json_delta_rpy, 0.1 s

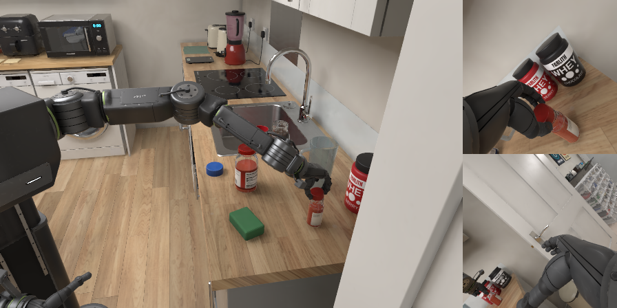R 444 -17 141, 31 95 0, 95 -31 0, 81, tips 13 -15 101, 17 94 101, 4 95 102, -11 95 99, -24 93 82. L 649 551 119, 10 18 -98, -50 -84 -21, 32, tips 13 -17 104, 20 -61 105, 5 -63 105, -9 -36 47, -18 -35 43. Camera 875 -180 680, -50 70 -51, 81 58 0

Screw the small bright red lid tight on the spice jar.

{"left": {"position": {"x": 0.9, "y": 1.8, "z": -0.7}, "rotation": {"roll": -0.4, "pitch": 0.1, "yaw": 0.0}, "grip": 0.21}}
